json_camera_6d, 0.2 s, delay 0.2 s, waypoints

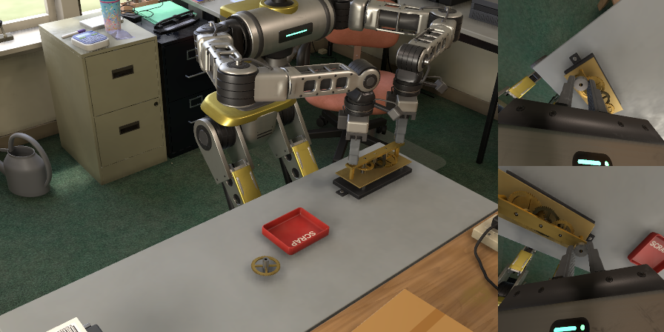R 251 -24 1444, 0 84 54, -18 53 -83, 23. L 383 -79 1531, 0 84 54, -14 53 -84, 24. Base. Camera 1634, 0 -84 -54
{"right": {"position": [0.251, -0.024, 1.444], "rotation": [0.984, 0.096, -0.149, -0.177, 0.528, -0.830], "gripper": 0.023}, "left": {"position": [0.383, -0.079, 1.531], "rotation": [0.990, 0.079, -0.118, -0.142, 0.532, -0.835], "gripper": 0.024}, "base": [0.000, 0.000, 0.000]}

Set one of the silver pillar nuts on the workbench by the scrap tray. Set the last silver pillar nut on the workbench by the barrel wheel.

{"right": {"position": [0.251, -0.024, 1.444], "rotation": [1.000, -0.002, 0.006, 0.006, 0.537, -0.843], "gripper": 0.000}, "left": {"position": [0.382, -0.079, 1.531], "rotation": [0.999, -0.020, 0.037, 0.042, 0.537, -0.843], "gripper": 0.000}, "base": [0.000, 0.000, 0.000]}
